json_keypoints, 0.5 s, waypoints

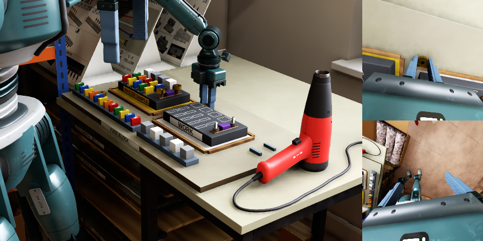R 405 -299 1249, 0 0 -100, 0 -100 0, 110. L 336 565 812, -1 -1 -100, 78 -63 0, 26. Base. Camera 701 -1093 1491, -24 89 -40, 96 26 1
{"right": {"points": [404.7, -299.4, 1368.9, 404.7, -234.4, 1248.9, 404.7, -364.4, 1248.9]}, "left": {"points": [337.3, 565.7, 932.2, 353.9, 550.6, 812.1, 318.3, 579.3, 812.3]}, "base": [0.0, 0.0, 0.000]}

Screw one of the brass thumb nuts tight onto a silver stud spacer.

{"right": {"points": [404.4, -299.3, 1368.8, 404.4, -234.3, 1248.8, 404.4, -364.3, 1248.8]}, "left": {"points": [354.2, 541.3, 1001.0, 360.8, 534.4, 881.0, 345.3, 546.9, 881.1]}, "base": [-0.2, -0.1, 0.000]}
